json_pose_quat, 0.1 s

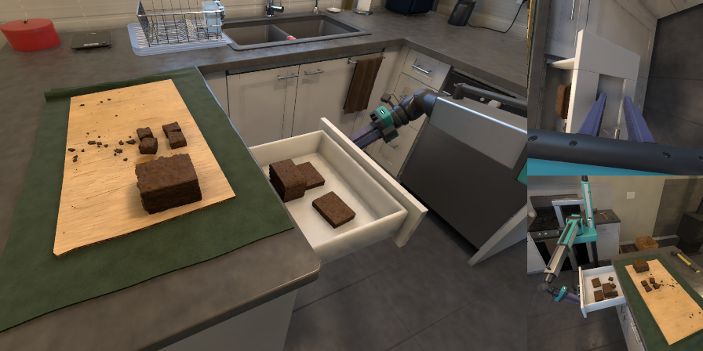R 818 -56 48, 21 75 -62, 0 -64 -77, 34. Camera 265 495 601, 66 -30 -68, -40 -92 2
{"arm": {"position": [0.818, -0.056, 0.048], "rotation": [0.424, -0.900, 0.044, -0.096], "gripper": 0.034}}

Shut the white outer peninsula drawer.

{"arm": {"position": [0.819, -0.051, 0.045], "rotation": [0.421, -0.901, 0.043, -0.096], "gripper": 0.029}}
